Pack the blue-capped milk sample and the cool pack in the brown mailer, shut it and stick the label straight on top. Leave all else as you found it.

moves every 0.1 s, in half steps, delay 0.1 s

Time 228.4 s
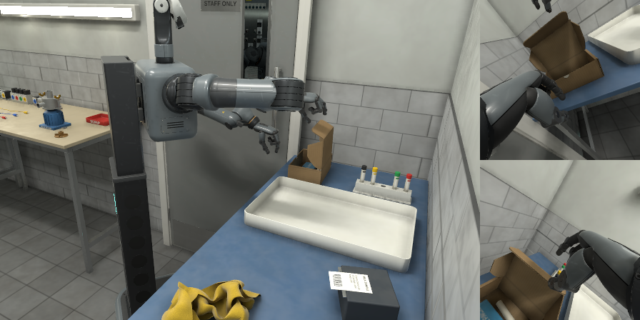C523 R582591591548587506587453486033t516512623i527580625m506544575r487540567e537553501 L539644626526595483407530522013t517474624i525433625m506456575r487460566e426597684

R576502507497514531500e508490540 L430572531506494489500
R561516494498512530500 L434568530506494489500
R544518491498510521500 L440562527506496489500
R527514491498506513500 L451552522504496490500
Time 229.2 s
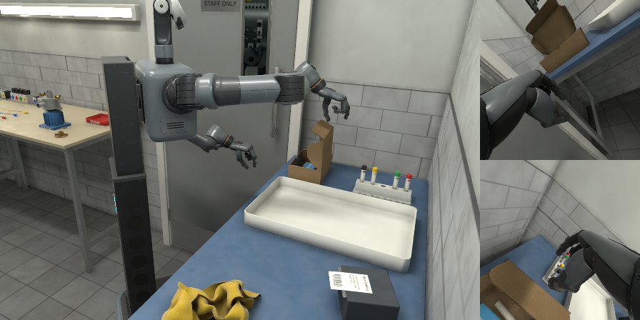C523 R600593592520598498595481475033t516513623i527580625m506544575r487540567e539551512 L517666637540591491410541518013t517474624i525433625m506456575r487460566e394610668

hold
L499500499
L499500499501500499500
hold
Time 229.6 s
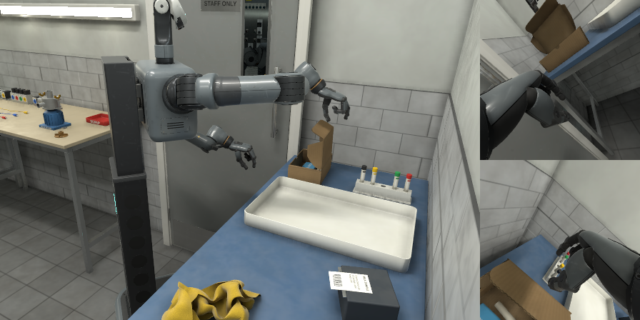C523 R601593592520598498595480475033t516512623i527580625m506544575r487540567e539551512 L517667637539591491410540518013t517474624i525433625m506456575r487460566e393610668

R499498499
R497496500
hold
hold
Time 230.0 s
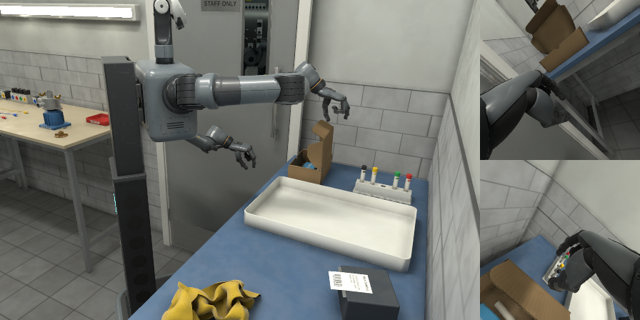C523 R600593592520598498595480475033t516512623i527580625m506544575r487540567e539551512 L516667637540591492411541518013t517474624i525433625m506456575r487460566e393610667

hold
R494506503
R486510505
R477518511
R471524514
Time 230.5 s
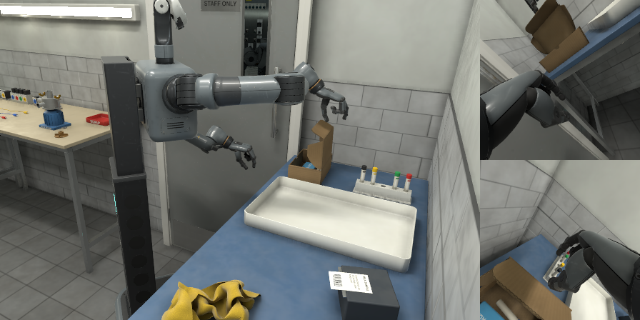C523 R599594593520598498595480475033t516512623i527580625m506544575r487540567e539551512 L516667637540591492411541518013t517474624i525433625m506456575r487460566e393610667

R471530514
R477530511
R480530508500500503500
R480528508500500506500
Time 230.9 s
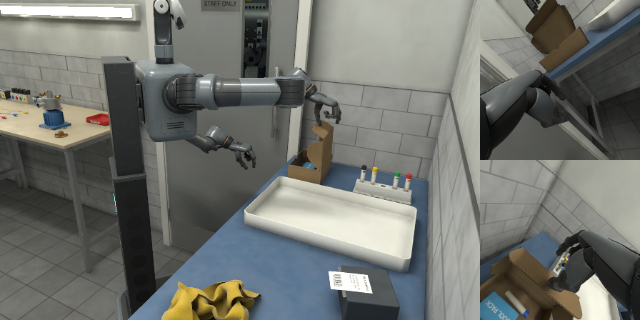C523 R593600596520598498595480475033t516513623i527580625m506544575r487540567e539554513 L516667637540591492411541518013t517474624i525433625m506456575r487460566e393610667

R484520507
R491514505
R494508503501500501500e500496500
hold
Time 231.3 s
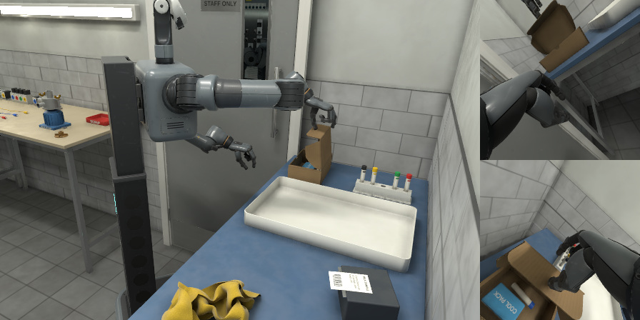C523 R590604597518598498595482475032t516513623i527580625m506544575r487540567e539556515 L516667637540591492411541518013t517474624i525433625m506456575r487460566e393610667

Rt501499501
hold
hold
R499504501
R494510503499500499500
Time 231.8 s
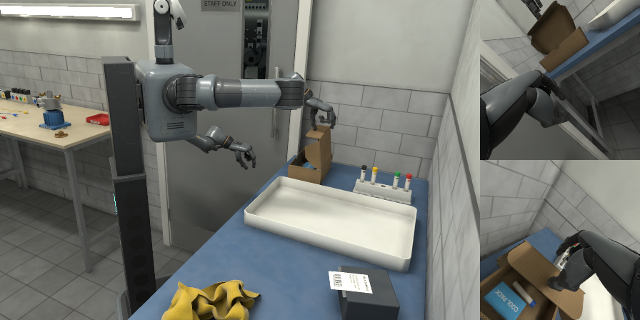C523 R589605597517599499595483475032t517513624i527580625m506544575r487540567e539555514 L516667637540591492411541518013t517474624i525433625m506456575r487460566e393610668

R489518505
R484526507500500497500
R487532504
R496534501500500497500t500498499
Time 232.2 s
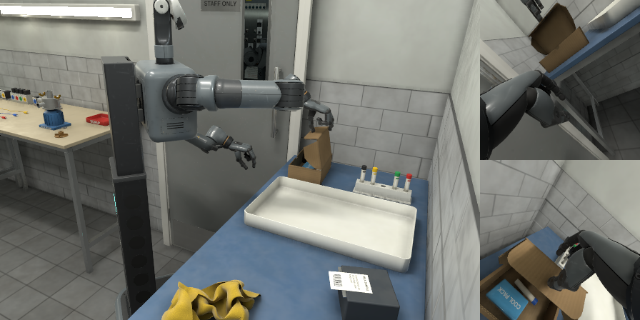C523 R587608598518598498595482475032t517513624i527580625m506544575r487540567e539557515 L516667637540591492411541518013t517474624i525433625m506456575r487460566e393610668

R501528499
R506522497
hold
hold
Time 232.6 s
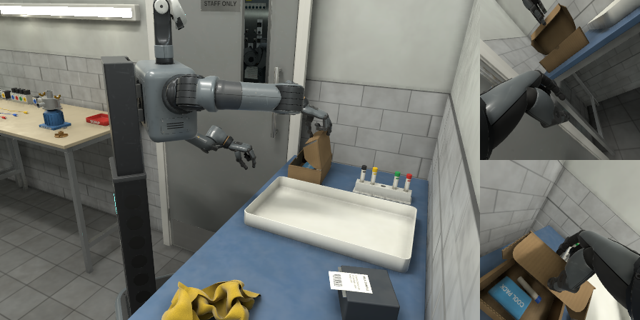C523 R587613598519598498595481475034t517511623i527580625m506544575r487540567e539560516 L516667637540591492411541518013t517474624i525433625m506456575r487460566e393610668

Rt500501500
hold
R502504496499500501500t500503500i500497500
R502508496498500504500t500505500i500495500
R500512497500500506500t500505500
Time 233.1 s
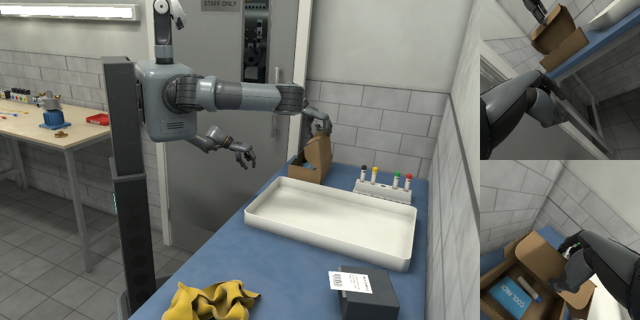C523 R587614598519598498595481475033t517512623i527580625m506544575r487540567e539560515 L516667637540591492411541518013t517474624i525433625m506456575r487460566e393610668

R500512497501500507500i499495500 L501500499
R500512497501500507500t499504500i500501500
R502510496500500503500i500496500r500500499
R503508494499500499500t499505500i499494499m500500498r500500498
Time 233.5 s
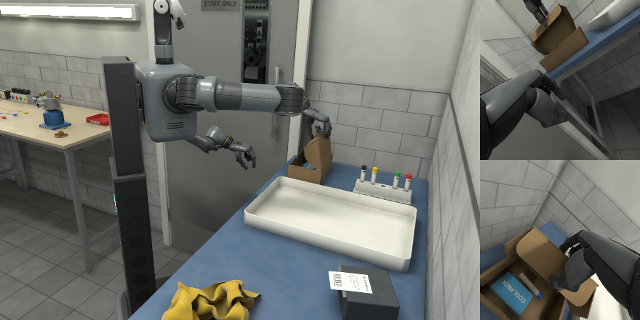C523 R587615598514599499596486475028t518515623i526576625m506544575r487540567e539561515 L516667637540591492411541518013t517474624i525433625m506456575r487460566e393610668

R506508492499500496500t499505500i499492499m500500497r500500497
R507508490499500496500t499506500r500500497
R507508490499500496500t500507499m500500498
R506508492500500497500t500508499r500501498
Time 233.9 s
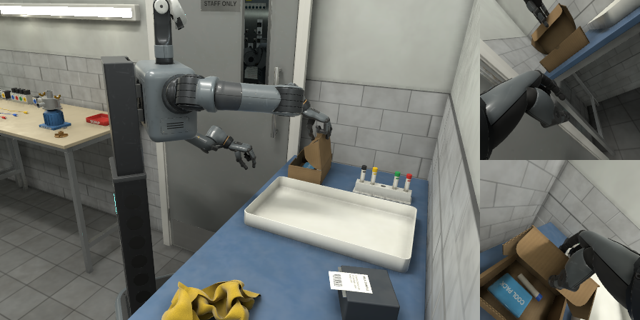C523 R587616597516599498596484475026t517516623i526574624m506544572r487540565e539561515 L516667637540591492411541518013t517474624i525433625m506456575r487460566e393610668

R504508493500500497500i500495500m500500499
R504506493
R506506492t500507499
R506506492t500507499i500494499
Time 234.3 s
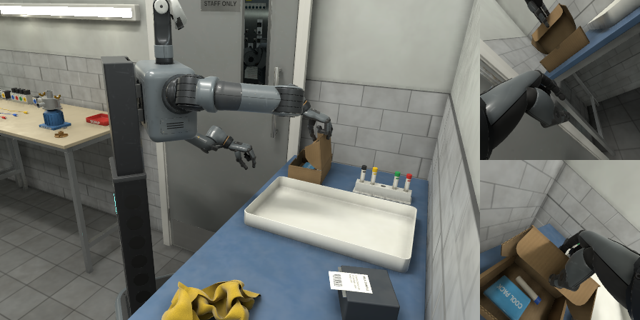C523 R588616596518598498595482475023t517518623i526572625m506544570r487541563e539561514 L516667637540591492411541518013t517474624i525433625m506456575r487460566e393610668

R504506490
R504506490t499507500
R506506492e500496497
R504506493e500492497
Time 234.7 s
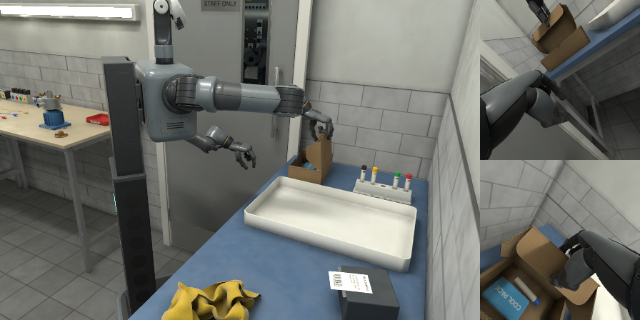C523 R589616595519598498595482475021t517520623i526571625m506544570r487541563e539561513 L516667637540591492411541518013t517474624i525433625m506456575r487460566e393610668

R504506496t500507499i500494499e500498500 L500500500
hold
hold
hold
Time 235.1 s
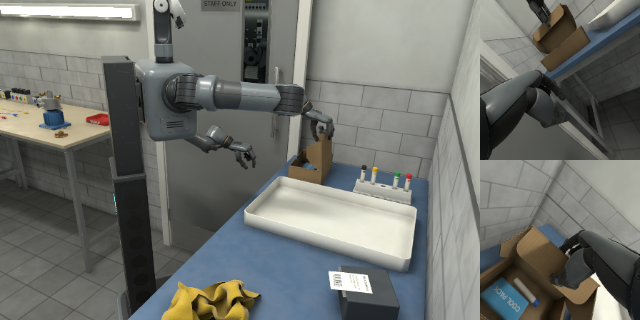C523 R590616595519598498595482475019t517521624i526570625m506544570r487541563e539560513 L516667637540591492411541518013t517474624i525433625m506456575r487460566e393610667

hold
R494508500500500497500
R487512504500500494500
R483514505500498494500t500506499i500493499
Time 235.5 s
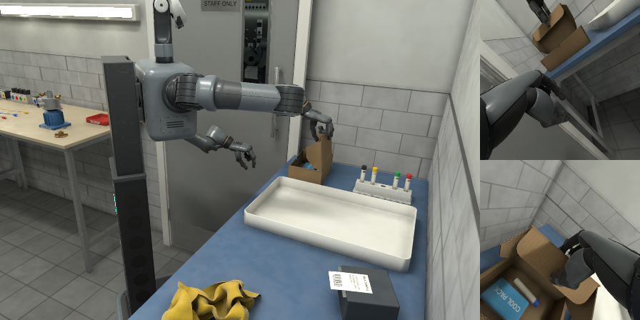C523 R589616595520598498595480475018t517522623i526570625m506544569r487541563e539560513 L516667637540591492411541518013t517474624i525433625m506456575r487460566e393610667

R483516505499498493500t500507499i499492499r500500499
R480518505497500491500t500508498i499491498m500500499
R476522509497500489500t500508498i499489497r500500498
R471524511499498484500t500508498i499488497
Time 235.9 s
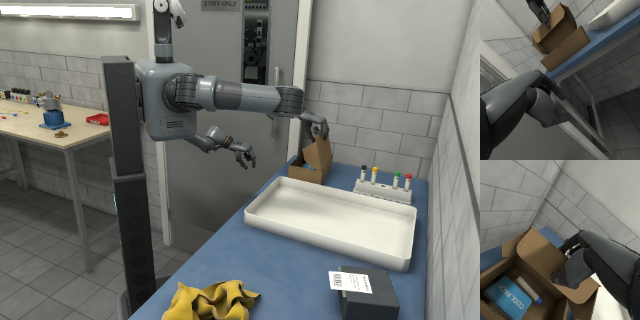C523 R585617597527596497593473476016t517524623i526570625m506544568r487541562e539562514 L516667637540591492411541518013t517474624i525433625m506456575r487460566e393610667

R471526511499498484500t501509498i499488497m500500499r500500498
R471528511499500484500t501510498i499487497
R470532509498500483500t501510498i499487497m500500499r500501498
R471540511498500483500t501511498i499486497m500500499e498522524 L501502501
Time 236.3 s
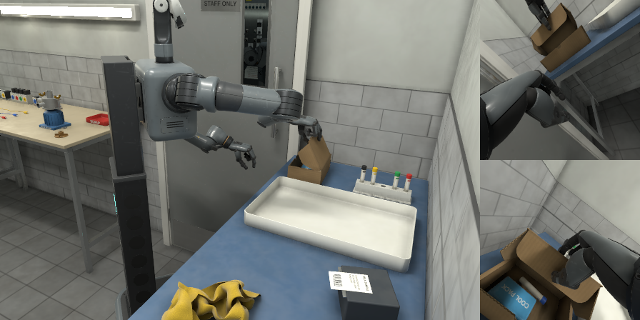C523 R581620599538592497590462476013t516526622i525568624m506544567r487541560e539565517 L516667637540591492411541518013t517474624i525433625m506456575r487460566e393610667

R480532508499500484500t501512498e498518524
R487522504499500490500t501511498i499491498m500501498r500501499
R496514498499500496500t501506499i500496499r500501498
Rt501503499i500499500
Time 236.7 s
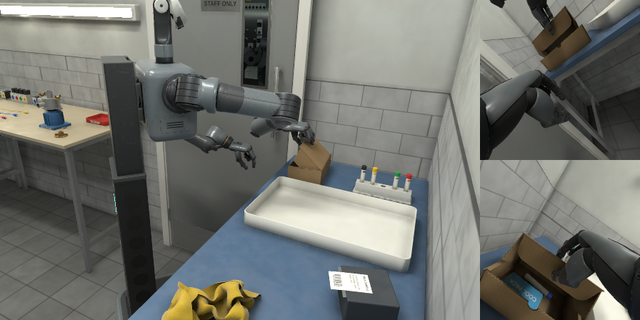C523 R576625601549587496584452477009t516528623i525563624m506545565r486543558e538569522 L516667637540591492411541518013t517474624i525433625m506456575r487460566e393610667

Rt501501499i500501500r500500499 L501500499
Rt501500500i500502501m500499501r500499501
Rt501500500m500499503r500499503
Rt500500501i500500501m500499504r500499504
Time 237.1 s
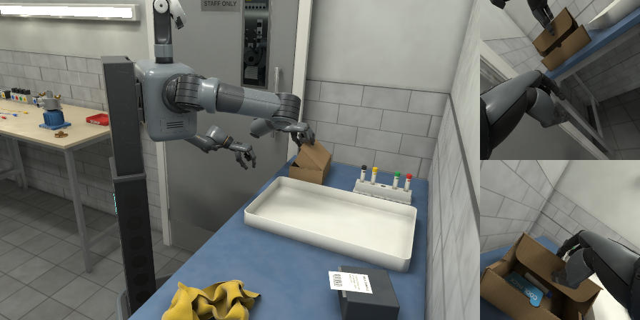C523 R576626601549587496584452477014t517525623i525567625m506544565r486542557e538569522 L516667637540591492411541518013t517474624i525433625m506456575r487460566e393610667

Ri500499500m500500504r500499504
R501502501t499500500m500500504r500499503 L500500500
R500504500i500499499r500499503
R497512500500498494500m500500503
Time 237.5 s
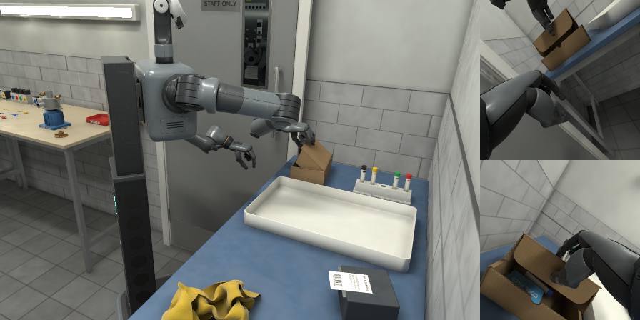C523 R576626601549587496584452477015t517524624i525568625m506544569r487541562e538570522 L516667637540591492411541518013t517474624i525433625m506456575r487460566e393610667

R490520501499496487500r500500502
R487524501497496486500t500502500i500497500
R487526501499496487500t501506499i500492499m500500499r500500499
R487528501500496489500m500500498r500500498
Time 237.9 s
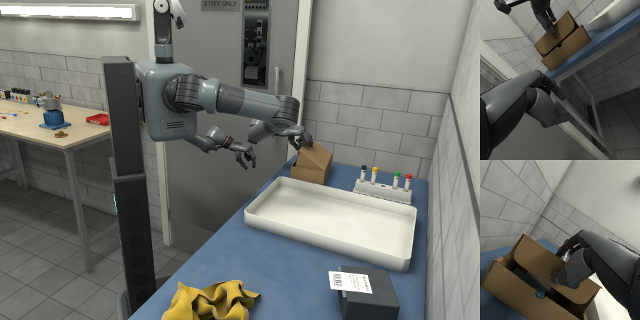C523 R574629601556583497581445479017t517524624i526569625m506544572r487541564e538572524 L516667637540591492411541518013t517474624i525433625m506456575r487460566e393610667

R487528501499496490500t500506499m500500497r500500497
R490522501499498493500m500500497
R493518501500500494500t500505499i500494498m500500497r500501498
R496510501500500497500t500503500i500495499e500498508
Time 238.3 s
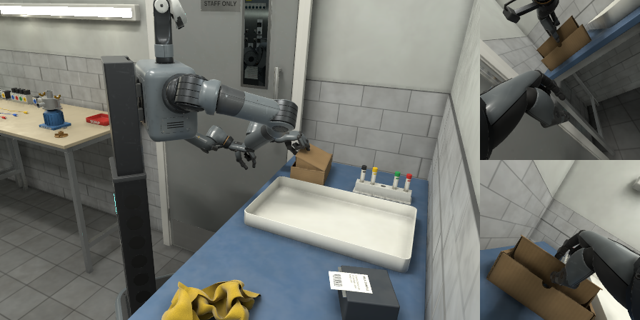C523 R572634602561579498577440481015t517524623i525569625m506544569r487541561e537576526 L517667637540591492411541518013t517474624i525433625m506456575r487460566e393610667

Rt500502500i500496499e501494504
R500500500m500500501r500499501
Ri500496499m500500502r500499502 L500500500
Rt500502499i500497499
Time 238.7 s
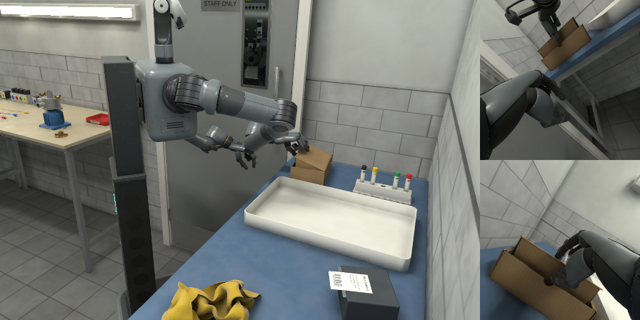C523 R571635602562578498577439481017t517523624i526569625m506544568r487542560e537576527 L516667637540591492411541518013t517474624i525433625m506456575r487460566e393610667

R501502499500500511500t500501500i500499500m500500501r500501500
R503504500500500523500t500499500i500500501m500500498r500501498
R501506501501498530500i500501500m500500498
R501508501501498533500t500499500i500501500r500500499
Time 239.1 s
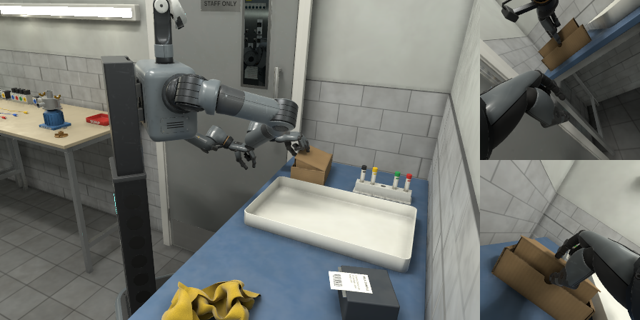C523 R571635602555583497582445481019t517521624i526571625m506544569r487542561e537575526 L516667637540591492411541518013t517474624i525433625m506456575r487460566e393610667

R503508503502500534500t500499500i500502500
R500508506502500534500t500497500i500503500e503486486
R496508507502500534500t500492500i501509500m500500503r500499503
R496506507502500534500t500492500i501510499m500500505r500499505
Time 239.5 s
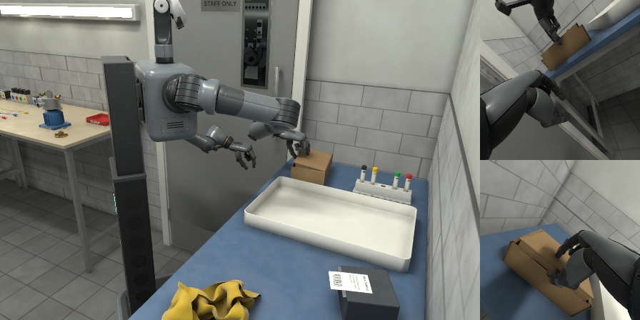C523 R570638603530595499593470481023t517519624i526574626m506544567r487542560e538573522 L516667637540591492411541518013t517474624i525433625m506456575r487460566e393610667

R497508506502498534500i501509499m500500506r500499505
R501510504501498530500
R501510504499500528500m500500503r500500502
R500510503501500527500i500501500
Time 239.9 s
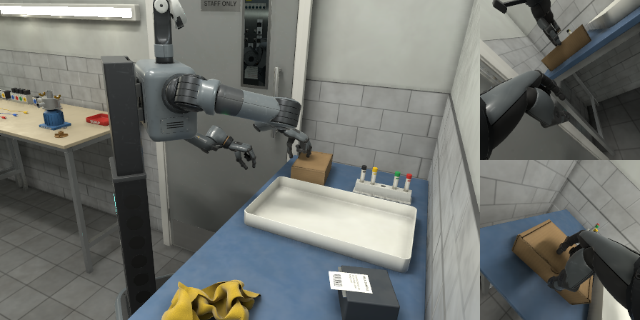C523 R569639604507600500598493481035t517513624i527584625m506544573r487540565e538572520 L516667637540591492411541518013t517474624i525433625m506456575r487460566e393610667

R500508503502500520500i500499500
Ri500497500
R496494501i500496500e503488503
R491466503i499495501
